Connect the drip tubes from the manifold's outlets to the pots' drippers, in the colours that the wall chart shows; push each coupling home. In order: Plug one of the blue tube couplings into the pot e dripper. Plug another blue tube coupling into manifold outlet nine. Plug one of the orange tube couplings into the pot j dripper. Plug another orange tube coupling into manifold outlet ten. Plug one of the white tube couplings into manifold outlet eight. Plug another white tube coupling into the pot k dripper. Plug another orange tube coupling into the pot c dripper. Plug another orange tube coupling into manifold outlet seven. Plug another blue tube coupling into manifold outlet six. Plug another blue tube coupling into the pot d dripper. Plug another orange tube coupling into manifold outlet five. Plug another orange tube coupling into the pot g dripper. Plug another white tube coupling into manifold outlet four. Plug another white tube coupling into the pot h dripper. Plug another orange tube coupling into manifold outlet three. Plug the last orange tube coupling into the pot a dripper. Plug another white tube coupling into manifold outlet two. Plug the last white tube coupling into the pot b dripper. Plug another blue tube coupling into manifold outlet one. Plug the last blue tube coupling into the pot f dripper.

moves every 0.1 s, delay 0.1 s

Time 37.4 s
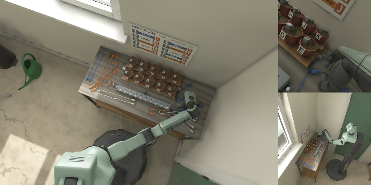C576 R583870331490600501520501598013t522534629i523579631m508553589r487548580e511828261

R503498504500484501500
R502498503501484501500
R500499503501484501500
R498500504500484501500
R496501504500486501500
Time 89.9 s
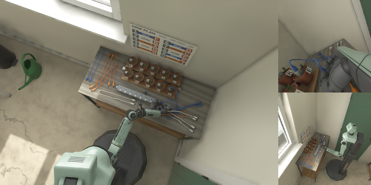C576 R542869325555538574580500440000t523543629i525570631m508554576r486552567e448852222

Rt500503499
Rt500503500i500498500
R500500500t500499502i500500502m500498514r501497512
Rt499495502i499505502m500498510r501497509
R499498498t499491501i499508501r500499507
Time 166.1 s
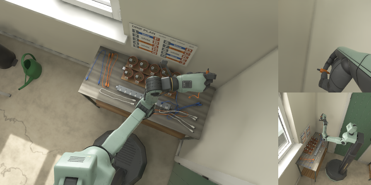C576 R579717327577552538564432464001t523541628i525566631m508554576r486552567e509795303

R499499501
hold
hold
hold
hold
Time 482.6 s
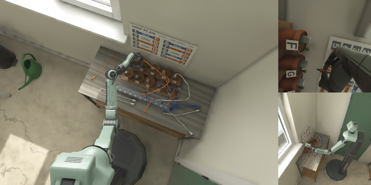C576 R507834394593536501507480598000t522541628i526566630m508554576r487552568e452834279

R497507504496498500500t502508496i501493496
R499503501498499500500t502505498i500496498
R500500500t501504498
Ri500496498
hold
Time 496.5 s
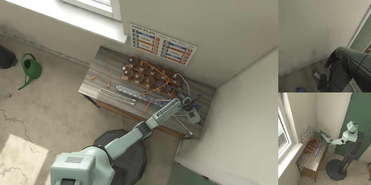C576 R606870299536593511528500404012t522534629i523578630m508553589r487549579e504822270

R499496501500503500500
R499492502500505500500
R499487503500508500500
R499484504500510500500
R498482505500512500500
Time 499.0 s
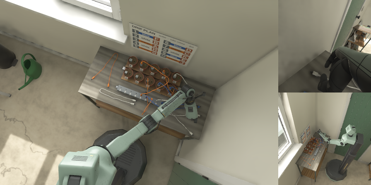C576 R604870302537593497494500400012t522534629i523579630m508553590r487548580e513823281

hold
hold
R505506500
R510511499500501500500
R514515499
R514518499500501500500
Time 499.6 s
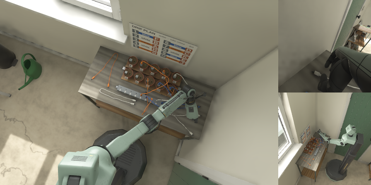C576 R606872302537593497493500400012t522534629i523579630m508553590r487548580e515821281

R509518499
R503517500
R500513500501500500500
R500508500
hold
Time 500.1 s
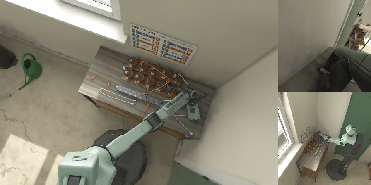C576 R610881302537593497492500400012t522535628i523579630m508553590r487548580e520813283

R499505499
Rt500503501i500497501
Rt500504501i500496501
Ri500496501
Ri500495500
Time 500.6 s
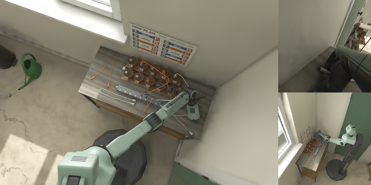C576 R610881302538593498492501400009t523537628i524577630m508553590r487548580e520814283

Ri500495500
hold
Rt499502500i500496500
Ri500496501
Rt499502501i500496501
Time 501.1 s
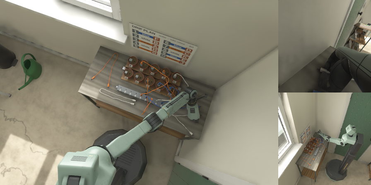C576 R610881302538593498492501400003t523539628i524571630m508553590r487548580e520813283

Rt499499500i500501500
Rt500502499i501498498m500500498r500500498
Rt500506497i501495496m500499496r500500496
Rt500508497i501492496
Ri501493497m500500496r500500496
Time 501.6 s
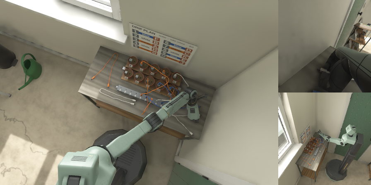C576 R610882302538593497492501400001t523541627i525569629m508553588r487548578e520813283

R500501498t500508498i501493498m500500496r500500497
R500495498m500500496r500500497
R499487499t500509497i501492497m500500496r500500497
R499478500t501506498i501495498m500500496r500501497
R500476500t501503499i501497499m500500496r500501497
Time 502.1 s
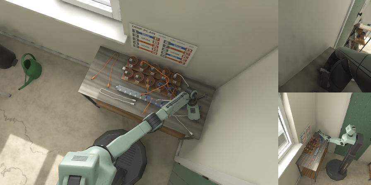C576 R610879302537593497492500400000t522542628i525568630m508552582r487548573e519815283

R500480500t501504498i501496498m500500496r500501497
R500488500t501506498i501495498m500501497
R500495500t500504498i500497498r500501498
Rm500502499r499502499
hold
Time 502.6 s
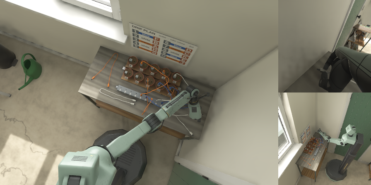C576 R610870302537593497492500400000t523541628i525568630m508553576r487550569e519816282

hold
hold
hold
R500491499500500497500
R499480498500499494500
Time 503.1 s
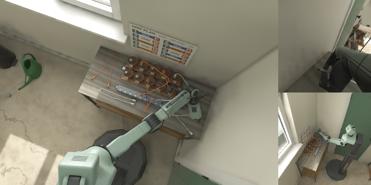C576 R610870302537593497492500400001t522541628i524568630m508554576r486551568e519816282

R499469498499499491500
R498461497499499489500t501504498i501495498
R498455496499498487500t501505498i501494498
R498453495499498485500t501506497i501493497
R498451495499499485500t501508497r500500499
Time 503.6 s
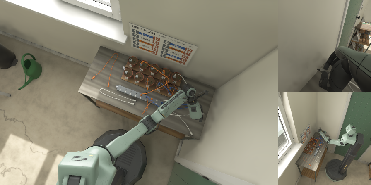C576 R610852300553585498495501400001t523541628i525568630m508554576r486552568e512825280

R497450494499499485500i501492496
R496450494499498485500t501509496
R496451494499497485500t501510496i502491496
R495451493498497485500
R494450491498498485500
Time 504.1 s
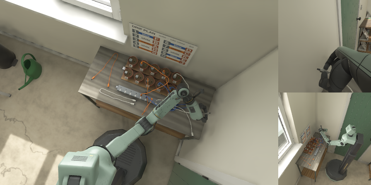C576 R609824297574567500499501400000t523542628i525567630m508554576r486551567e507830278

R494451491499497485500
R494451492499497486500
R494450493498497488500
R495450494498497489500
R496449495497497489500
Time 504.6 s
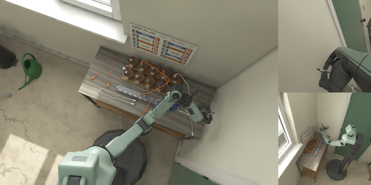C576 R606796292588546504505498400000t523542629i525567631m508554576r486551567e505832278

R497449496497497490500
R498450497497496492500
R499449498497496493500t502508496i501492496
R499449499497497494500i501493497
R499449499496497494500t501504498i500496498
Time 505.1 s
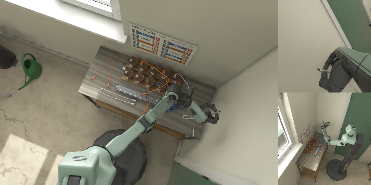C576 R605767290594532508511492401000t523542629i525567631m508554576r486551567e509825282

R498450499494496494500
R497450499493496494500
R496452499492496495500t501506497i501495497
R496456500491495495500t501507497i501494497
R497465501492495496500t501508497i501493497
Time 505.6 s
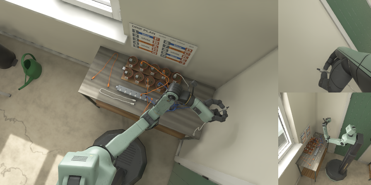C576 R604739290596524512517479404001t523541629i525568631m508554576r486551567e516814288

R498475502493497497500t501509496i501492496
R499487501495498498500t501508497i501493497
Rt501504498i501496498
hold
hold
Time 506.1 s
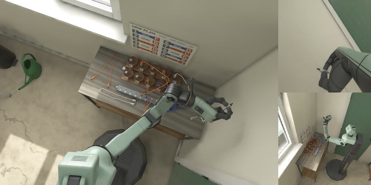C576 R603727291596522515521468408000t523542629i524568631m508554576r486551567e518809290

Rt500505498
hold
hold
hold
hold
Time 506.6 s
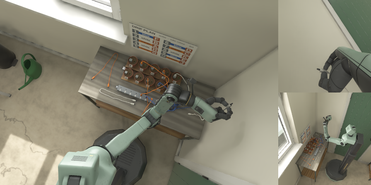C576 R603727291597521515521468408001t523541629i525568631m508554576r486551567e518810289

hold
hold
hold
hold
hold
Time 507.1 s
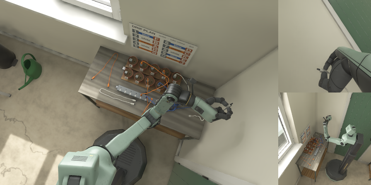C576 R603727291597521515521468408001t523541629i525568631m508554576r486551567e518810289

hold
hold
hold
hold
hold
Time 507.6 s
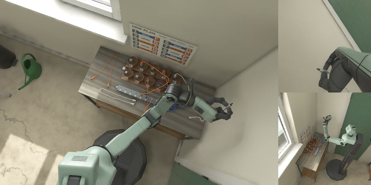C576 R603727291597521515521468408001t523541629i525568631m508554576r486551567e518810289

hold
hold
hold
hold
hold
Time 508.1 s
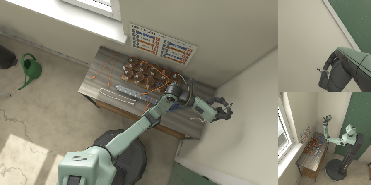C576 R603727291597521515521468408001t523541629i525568631m508554576r486551567e518810289

hold
hold
hold
hold
hold
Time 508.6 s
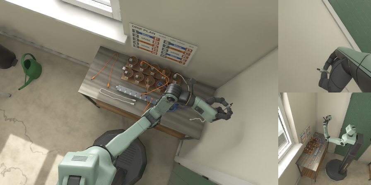C576 R603727291597521515521468408001t523541629i525568631m508554576r486551567e518810289

hold
hold
hold
hold
hold
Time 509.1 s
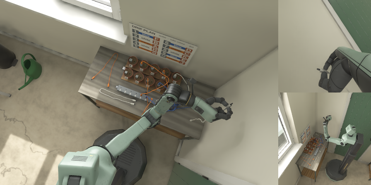C576 R603727291597521515521468408001t523541629i525568631m508554576r486551567e518810289

hold
hold
hold
hold
hold
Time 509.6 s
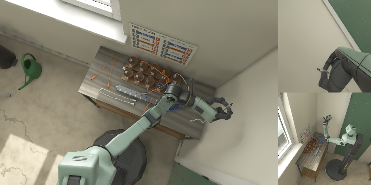C576 R603727291597521515521468408001t523541629i525568631m508554576r486551567e518810289

hold
hold
hold
hold
hold
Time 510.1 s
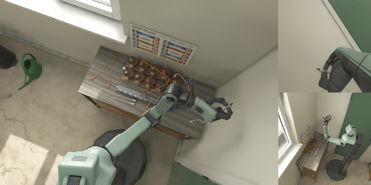C576 R603727291597521515521468408001t523541629i525568631m508554576r486551567e518810289

hold
hold
hold
hold
hold
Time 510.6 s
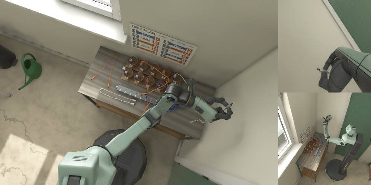C576 R603727291597521515521468408001t523541629i525568631m508554576r486551567e518810289

hold
hold
hold
hold
hold
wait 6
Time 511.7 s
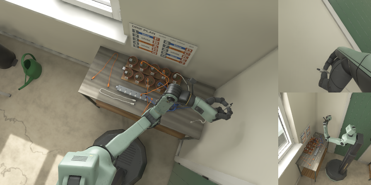C576 R603727291597521515521468408001t523541629i525568631m508554576r486551567e518810289

hold
hold
hold
hold
hold
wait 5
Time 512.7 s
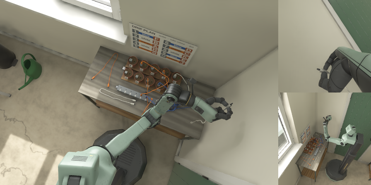C576 R603727291597521515521468408001t523541629i525568631m508554576r486551567e518810289

hold
hold
hold
hold
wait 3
R504487504496500501500
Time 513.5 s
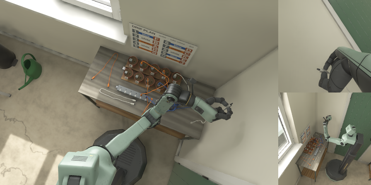C576 R603727291597521515521468408001t523541629i525568631m508554576r486551567e518810289

R508473507491499501500
R509469508488498501500t502506498i501494497
R507473508486497502500t502507497
R504484508484497501500t502508497i501493496
R503497508484497500500t501509496i501492495
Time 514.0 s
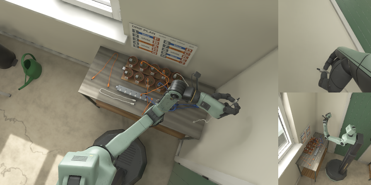C576 R606716294596527513524453415001t524541629i525568631m508554576r486551567e522800292

R502515508484497500500i502491495
R501528508485497500500t500506497i501494497
R502537509486498499500t500507497i501493497
R502540508488498499500t501506497i501494497
R500541508489498500500t501505498i501495497
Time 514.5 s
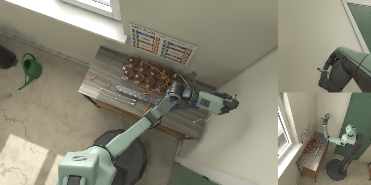C576 R608725299595530509528430434000t524542629i525567631m508554576r486551567e518811288

R497540507490499500500t501504498
R492537505490499500500i501496498
R485534503490499500500
R477530500490499501500t500505498
R471528498490500501500i500495498
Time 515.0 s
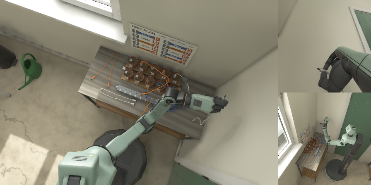C576 R604746302595531505529418450001t524541629i525567631m508554576r486551567e507829280

R467526496490500501500
R463525496490499502500t501506497i501494497
R460525495490499502500t500507497i501493496
R459526494489499502500t501508497
R459527493488499502500t501509496i502492496
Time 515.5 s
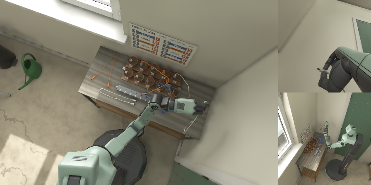C576 R583763299594534499532410469001t524541629i525567631m508554576r486551567e486846270

R459529494488499502500t501510495i502491495
R460532495487499503500
R462534496487498503500
R464536498486497503500t501510496
R465538500485496503500
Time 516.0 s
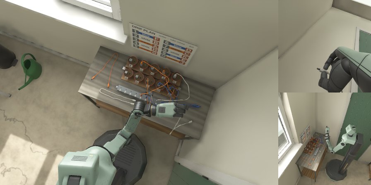C576 R562778296593537494536407490000t524542628i525567630m508554576r486551567e469856257

R466539502485496504500
R468539505484495504500
R470539508484494504500
R471537510484494504500
R471536514484494504500
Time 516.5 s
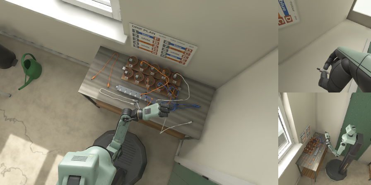C576 R544799298592539491540411521000t524542629i525567631m508554576r486551567e453860234

R472535517484493504500
R473533520483493504500
R473532521483493504500
R473531523484493504500
R473531524485492503500
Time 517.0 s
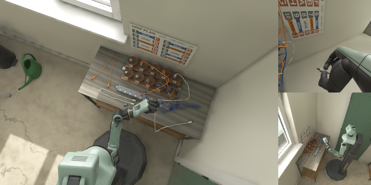C576 R528818307591541490540425553000t524542629i525567631m508554576r486551567e450860221

R473530524485491502500
R473529524484491502500
R473528524485491502500
R473527524486490501500
R474527523486489500500
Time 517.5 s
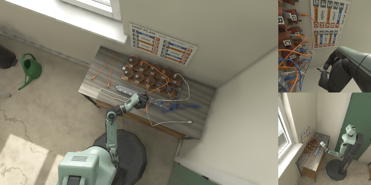C576 R513834320591541492531445578000t524542629i525567631m508554576r486551567e452860220

R476527523486488500500
R478527522486488500500
R480526522487488499500
R483526522488488498500
R487524522489488498500
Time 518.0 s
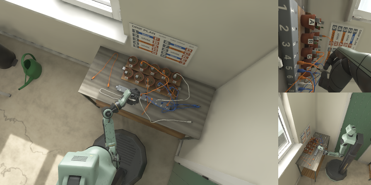C576 R500848332593537501512468594000t524542629i525567631m508554576r486551567e453860221

R491521520490489498500
R494519517491490498500
R497514513493492499500
R498509509496494500500
R499505504
